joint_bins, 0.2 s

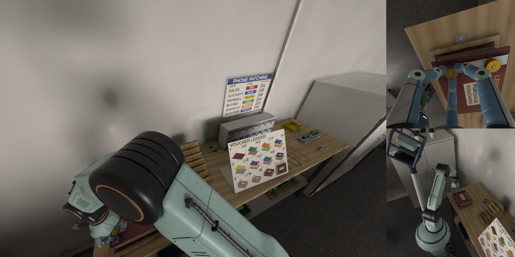R joints -47 38 97 -4 42 94, 354 390 89, -1 -1 -100, 73 -69 0, 19, tips 0 -17 146, 18 5 146, -11 12 145. Torso joints 318. Base. Camera 49 174 738, 75 -33 -57, -40 -91 0

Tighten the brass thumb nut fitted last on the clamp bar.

128 127 129 128 127 164 6 128 128 128 127 129 127 128 127 128 128 128 128 128
